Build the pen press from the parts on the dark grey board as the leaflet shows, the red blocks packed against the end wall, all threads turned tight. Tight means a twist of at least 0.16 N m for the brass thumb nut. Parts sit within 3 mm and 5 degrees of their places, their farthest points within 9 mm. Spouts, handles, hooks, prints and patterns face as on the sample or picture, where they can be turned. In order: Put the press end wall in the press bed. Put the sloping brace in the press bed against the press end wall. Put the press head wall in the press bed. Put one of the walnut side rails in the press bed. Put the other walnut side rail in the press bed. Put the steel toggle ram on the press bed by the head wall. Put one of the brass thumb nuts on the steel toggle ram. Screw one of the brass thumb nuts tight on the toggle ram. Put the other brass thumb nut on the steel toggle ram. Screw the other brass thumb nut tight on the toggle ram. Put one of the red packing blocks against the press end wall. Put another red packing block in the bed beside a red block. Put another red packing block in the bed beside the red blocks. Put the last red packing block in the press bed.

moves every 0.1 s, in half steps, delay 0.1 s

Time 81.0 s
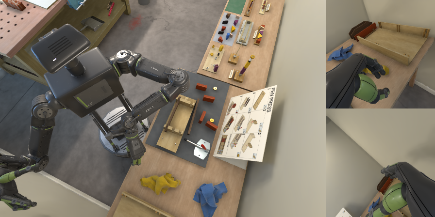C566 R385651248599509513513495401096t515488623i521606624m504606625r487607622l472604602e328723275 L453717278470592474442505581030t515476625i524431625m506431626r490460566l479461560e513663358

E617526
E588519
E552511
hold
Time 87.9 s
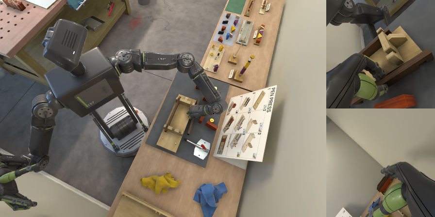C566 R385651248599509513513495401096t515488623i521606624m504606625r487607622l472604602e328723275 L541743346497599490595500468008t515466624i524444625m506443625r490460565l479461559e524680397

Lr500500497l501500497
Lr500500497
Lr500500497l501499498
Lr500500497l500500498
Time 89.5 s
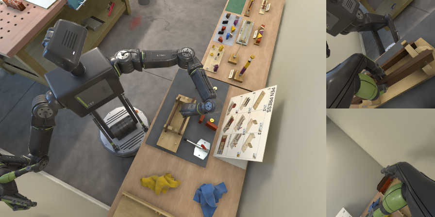C566 R385651248599509513513495401096t515488623i521606624m504606625r487607622l472604602e327723275 L528723341497600491592500461007t515466624i524444626m506443625r490458556l478459551e524673399

hold
hold
hold
L496502502504498502500
L496504502506498504500
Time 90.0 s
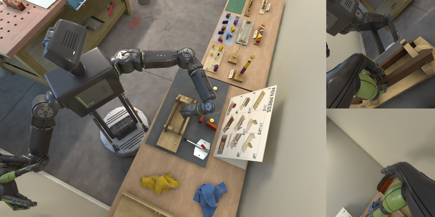C566 R385651248599509513513495401096t515488623i521606624m504606625r487607622l472604602e327723275 L528725341496600491592500461007t515466624i524444626m506443625r490458556l478459551e524674399

L496504500504498504500
L498500500
hold
hold
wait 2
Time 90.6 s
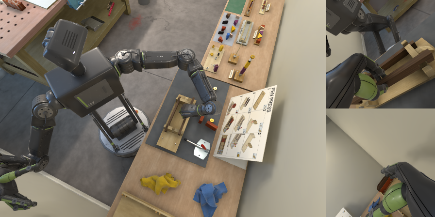C566 R385651248599509513513495401096t515488623i521606624m504606625r487607622l472604602e327723275 L527726341494600494593503463007t515466624i524444626m506443625r490458556l478459551e524674398

L500498502502500498500
L500506502
L498514502500500500500e502500500
L498518502
L498516502
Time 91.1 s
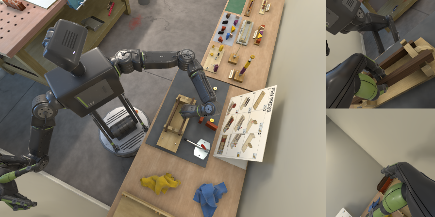C566 R385651248599509513513495401096t515488623i521606624m504606625r487607622l472604602e328723275 L527728341495600494593503463007t515466624i524444626m506443625r490458556l478459551e524674398

L498512502
hold
hold
hold
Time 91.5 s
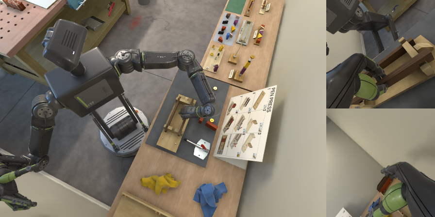C566 R385651248599509513513495401096t515488623i521606624m504606625r487607622l472604602e328723275 L527730340494600494593503463007t515466624i524444626m506443625r490458556l478459551e524675397

L502506504t504474489i497514494m499512494r500499500l500500501
L502514506t506462480i496520490m498518490
L500516504
L498516502t506462480i496521490m498518490
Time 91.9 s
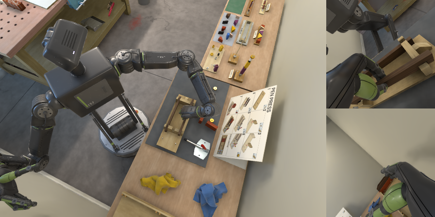C566 R385651248599509513513495401096t515488623i521606624m504606625r487607622l472604602e328723275 L527732341494600494593503463006t515465624i523444625m507444624r490457556l478459551e524676397

Lm496519490l501500499
hold
Lt507461479i494519491m500517490
hold
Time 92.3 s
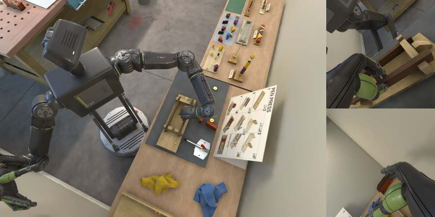C566 R385651248599509513513495401096t515488623i521606624m504606625r487607622l472604602e328723275 L527734341495600494593503463005t515465624i526445625m506445625r490457556l478459551e524676397

L502502504
L502506504
L500512504
L500514504500498500500
